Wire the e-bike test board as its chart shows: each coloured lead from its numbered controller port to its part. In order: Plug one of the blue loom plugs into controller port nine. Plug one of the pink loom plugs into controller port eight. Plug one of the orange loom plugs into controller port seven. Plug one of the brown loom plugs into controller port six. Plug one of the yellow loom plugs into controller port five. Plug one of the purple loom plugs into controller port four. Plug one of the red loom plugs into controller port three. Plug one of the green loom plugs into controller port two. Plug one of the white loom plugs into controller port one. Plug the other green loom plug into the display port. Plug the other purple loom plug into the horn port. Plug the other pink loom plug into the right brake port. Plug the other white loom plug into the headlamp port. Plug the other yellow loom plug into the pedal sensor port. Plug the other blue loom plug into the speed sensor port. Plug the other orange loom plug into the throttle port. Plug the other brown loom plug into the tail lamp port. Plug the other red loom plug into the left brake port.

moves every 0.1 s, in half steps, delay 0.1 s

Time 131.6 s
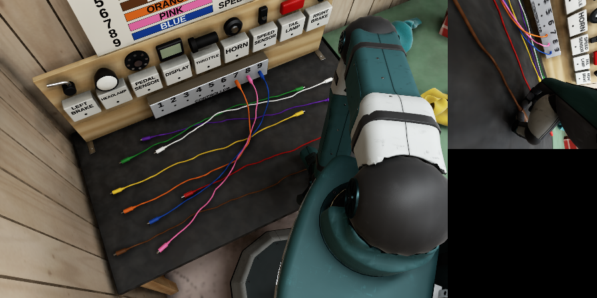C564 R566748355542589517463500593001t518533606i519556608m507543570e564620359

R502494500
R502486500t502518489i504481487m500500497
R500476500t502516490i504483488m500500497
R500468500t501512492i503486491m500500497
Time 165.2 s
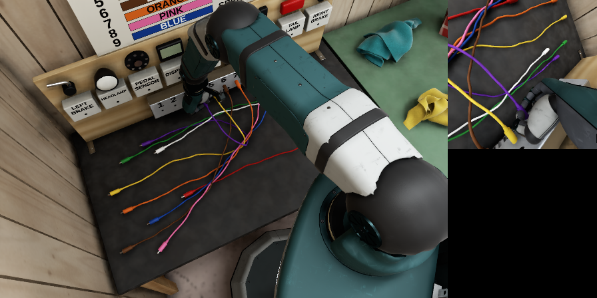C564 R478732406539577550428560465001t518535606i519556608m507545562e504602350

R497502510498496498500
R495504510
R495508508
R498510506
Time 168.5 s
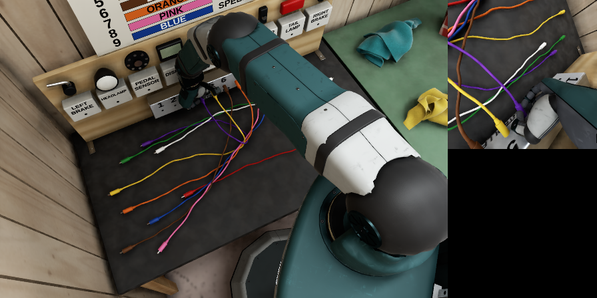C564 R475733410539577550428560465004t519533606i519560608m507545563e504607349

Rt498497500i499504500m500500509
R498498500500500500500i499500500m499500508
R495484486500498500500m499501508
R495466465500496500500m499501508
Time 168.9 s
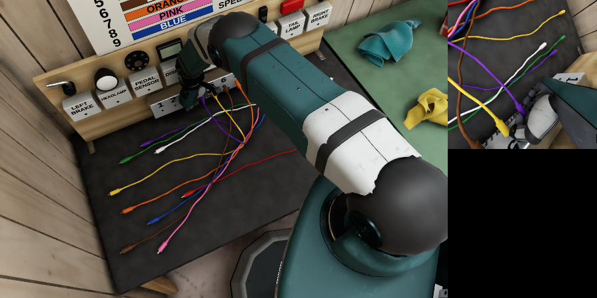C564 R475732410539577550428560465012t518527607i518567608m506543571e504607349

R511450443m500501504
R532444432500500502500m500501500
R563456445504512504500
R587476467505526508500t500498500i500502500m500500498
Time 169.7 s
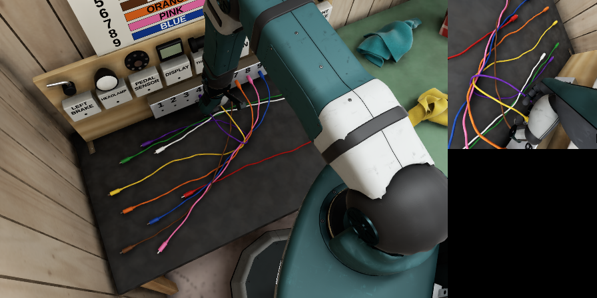C564 R496720395543577547419556483015t517526606i517568608m506543575e511580351

R596504504509536511500
R594506504509536511500
R594506504509536509500
R594506504509536509500
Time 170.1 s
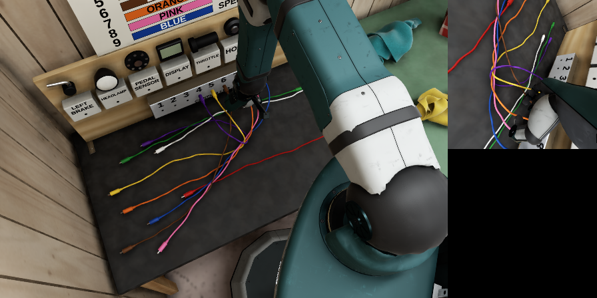C564 R516721395549578540414549509015t517526606i517569608m506543575e522579356

R594506502509536509500
R594508502509536509500
R592508501511536509500
R592508501511536509500
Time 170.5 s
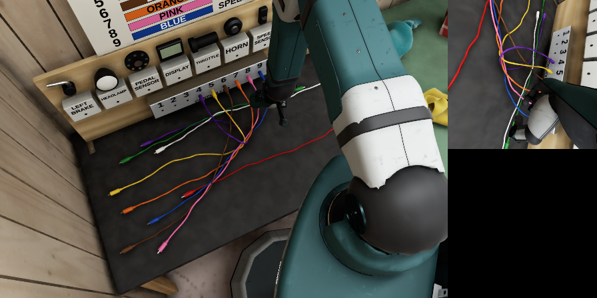C564 R532722395552579533415543531015t517526606i517569608m506543575e534580359

R592506501511536509500
R592506501511536509500
R592506501511536509500
R592506501511536507500
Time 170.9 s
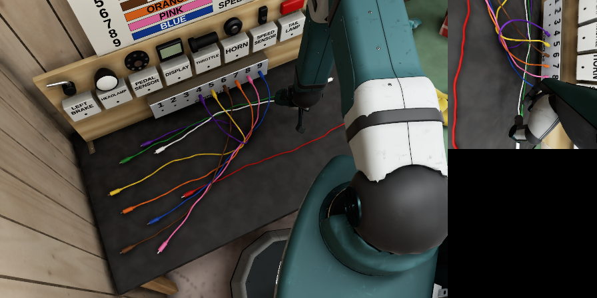C564 R553724395554581524426533558015t517526606i517569608m506543575e548583361

R594506502511536507500
R594506500513534507500
R594506500513534507500
R596508500513536507500
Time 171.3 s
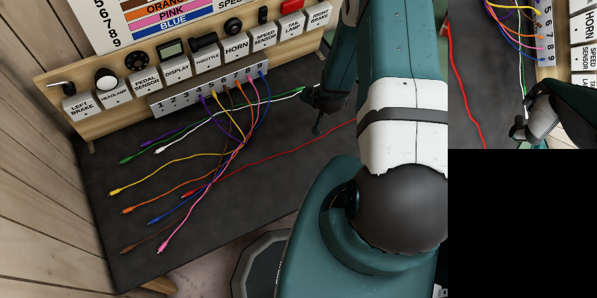C564 R572726395554582517442523578015t517526606i517569608m506543575e562586361

R598506500513536507500
R598508500515534507500
R598512500516534505500
R598518500516534505500
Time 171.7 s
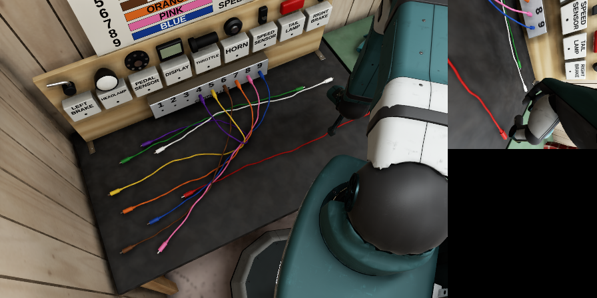C564 R591727395553584511463512592015t517526606i517569608m506543575e575590359

R590536501516530505500
R576550504514524503500
R546550504508514503500
R518540503
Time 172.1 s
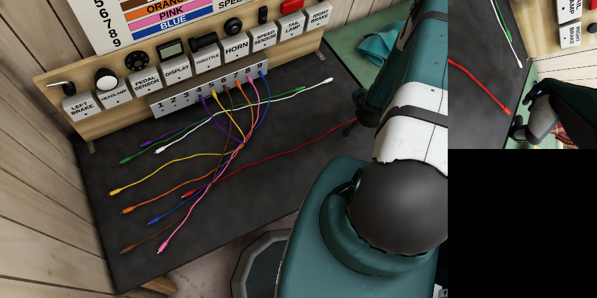C564 R609734395552585509483501599015t517526606i517569608m506543575e586600355

R502522500
hold
hold
R499514512500498500500
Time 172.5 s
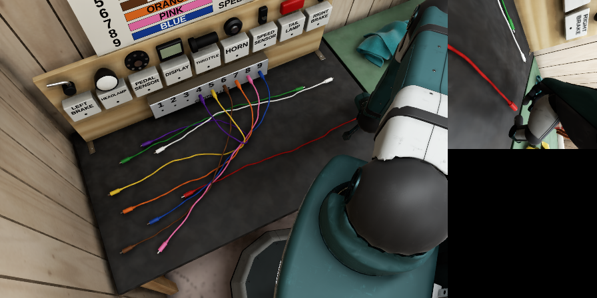C564 R612740395552585508485499599015t517526606i517569608m506543575e588605354

R498528522500496498500
R496534522
R497532516500498500500
R497528508500498500500
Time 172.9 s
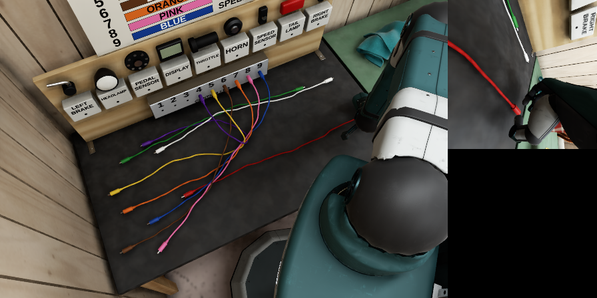C564 R612744399552585509484499599015t517526606i517569608m506543575e587610354

R498520502
R498512500
hold
hold
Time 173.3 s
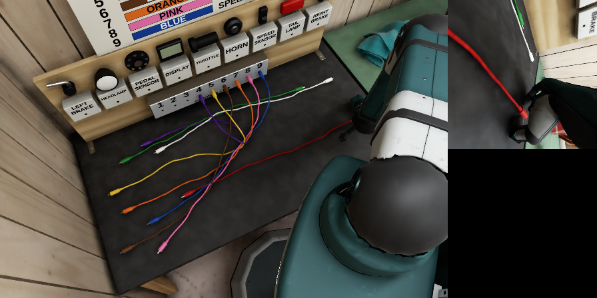C564 R612748400552585510483499599015t517526606i517568607m506543575e586615353

Rt501505500i501495500
hold
hold
Ri500496500
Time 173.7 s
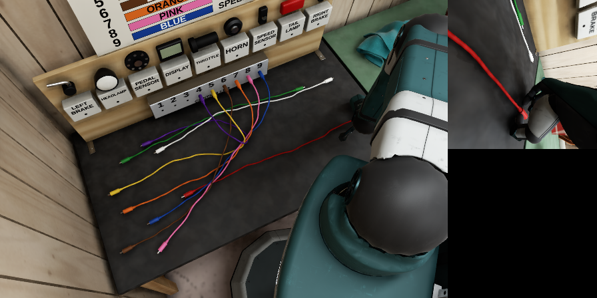C564 R611748400552585510483499599010t517529606i518565607m506543575e586615354

Ri500496501
Rt500501501i500496501
Rt500502501i500496501
Rt500503500i500495500
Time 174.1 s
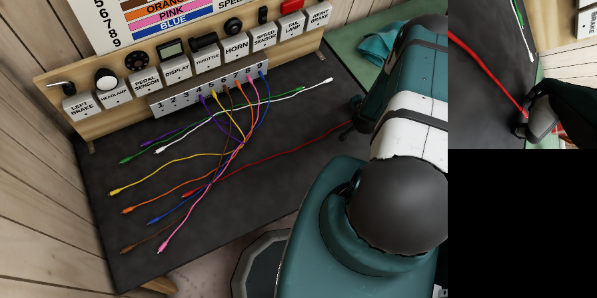C564 R611748400552585510483499599006t517531606i518562608m506543574e586615354

Rt500504500
Ri501495500
Rt501499500i500499500
Rt501505497i501493497m500500498
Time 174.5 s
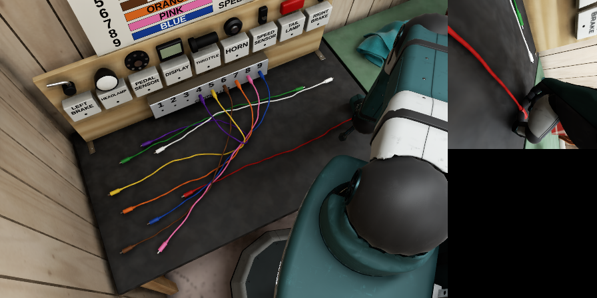C564 R611748400552585510483499599002t517534607i518559608m506543574e586615354

Rt502513492i503487492m500500497
Rt503518489i504483489m500500497
Rt502517491m500500497
R500500496t502518490i504482489m500500497
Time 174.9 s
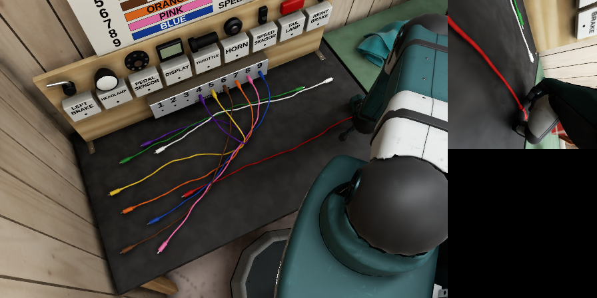C564 R611748400552585510483499599001t518535605i518558607m506543572e586615354

R500498496m500500497
R500490498m500500497
R500480500t501514492i503485491m500500497
R500470500t500510494i502489493m500500497
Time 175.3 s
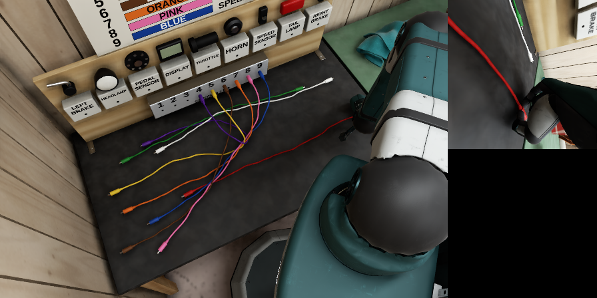C564 R611747400552585509483500599001t518535606i518558608m506543568e586614354

R500468500t500507496i501492495m500500497
R502478500i502492495m500500497
R502490500
Rm500501498
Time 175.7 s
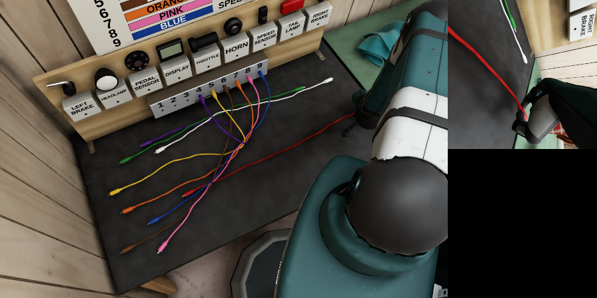C564 R611742400552585509483500599001t518535606i518557608m506543564e586608354

hold
R496498500
R474486498496492498500
R446470496492484497500
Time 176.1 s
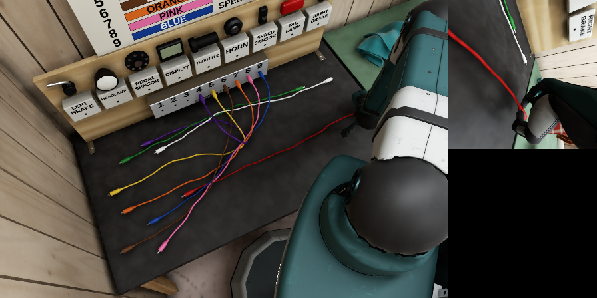C564 R611741399552585510482500598001t518535606i519557608m506544563e586608355

R420456494488476495500
R408448493486470495500t500508496i501491494m500501500
R400450492484468495500t501510495i502489493
R398456494484466495500t501512494i502487492
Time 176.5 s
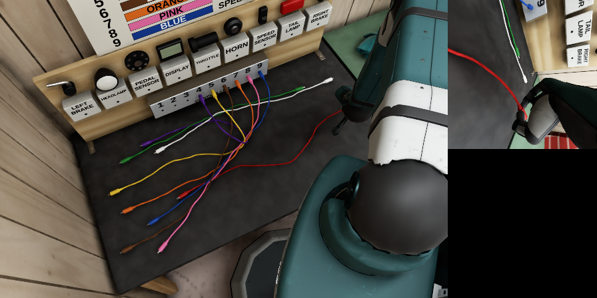C564 R594732398554583512465509593002t518535606i518557608m506545563e578597358

R396462494485464493500t502514492i503486490
R396470492485464493500t502516491i501484489
R396478492487464493500t503517490i501483487
R398486492487464493500
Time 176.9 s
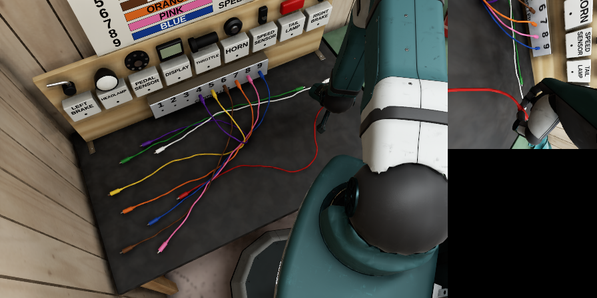C564 R573724397554582517444521580001t517535606i519557608m506545563e565586361

R400492492487464493500
R400494492489464493500t502515492i504485490
R400496492489464493500t501513493i503487491
R400496492489464493500
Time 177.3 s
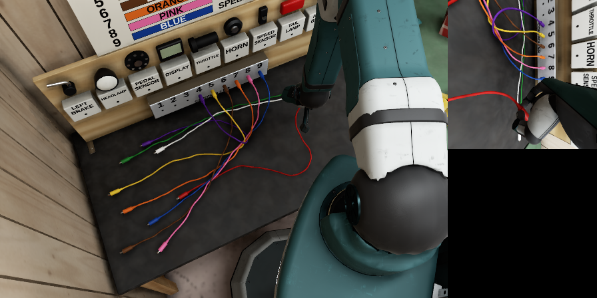C564 R553723396554581524427531561000t518535606i519557607m506545563e550582361

R400496494491464493500
R400496492491464491500t501510495i502490493m500500499
R402498490491464491500t501507497i502492495
R400498490491464491500
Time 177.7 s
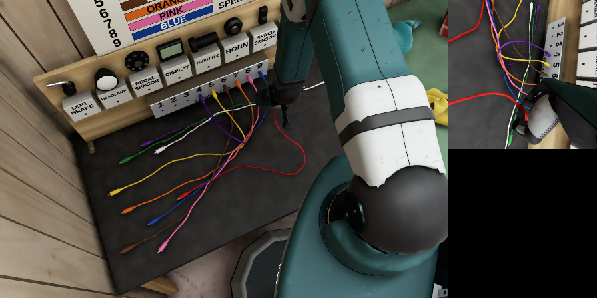C564 R534722395551580532416539537001t518535606i518557607m506545562e536580360

R400496490491464491500t500506497
R398496490491464491500m500500501
R398496492491464491500t500509496i501490494
R398496490491464489500t501508497i501491494
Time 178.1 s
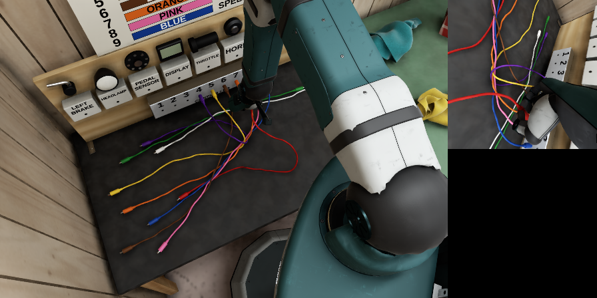C564 R513721393547578540412547512001t518535605i520557608m506545562e522579356

R396498490491464489500t501510496i501489493
R396500490493464489500t502512495i503488492
R394502490493464489500t502514493i503486490
R394506490493466489500t502515492i503485489
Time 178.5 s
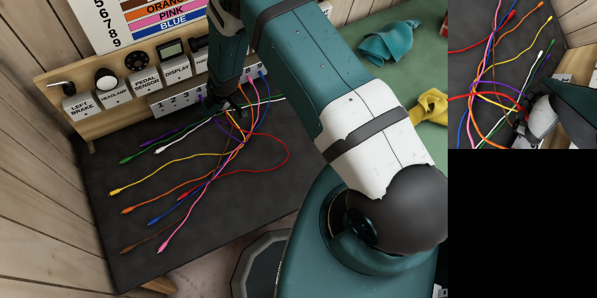C564 R492721392542578547417553486001t517535606i518557608m506545563e510580350

R400516498493470491500t502517490i504483487
R411528509495474492500
R436536521496482496500t502518490i503481487
R460538529500492498500
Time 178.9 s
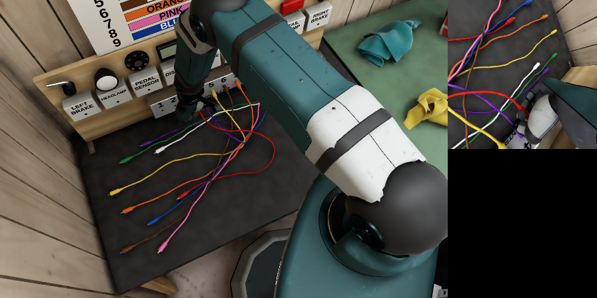C564 R473725393537578552425557466000t518536605i519557608m506545563e500588346

R476534530500498500500
R484526525
R493514513
Rt503516491i504483487
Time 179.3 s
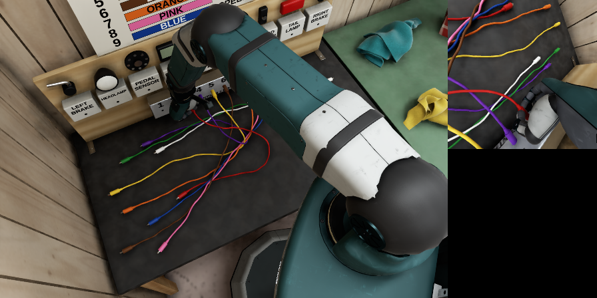C564 R468732399536577552427558465000t517536606i519556608m506545563e498599346

Rt502514493i503484489
Rt502510496i503488492m500500499
Rt501507497i502490494
R500500502
